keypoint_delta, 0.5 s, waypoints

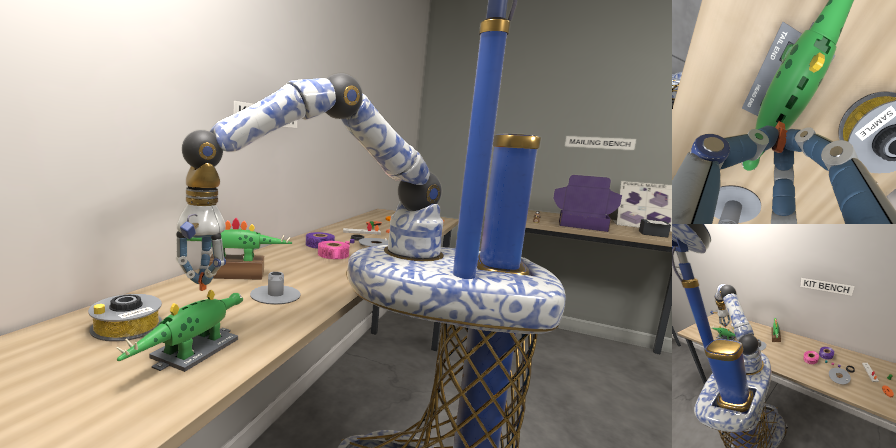R -255 288 808, -2 100 0, -88 -1 47, 0, tips 0 -13 146, 4 3 146, -5 3 146. Base. Camera 434, 1 20 98, 100 -6 0

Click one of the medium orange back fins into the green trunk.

R497513503540500476461500520t500531478i463478459m536479461 B500500500
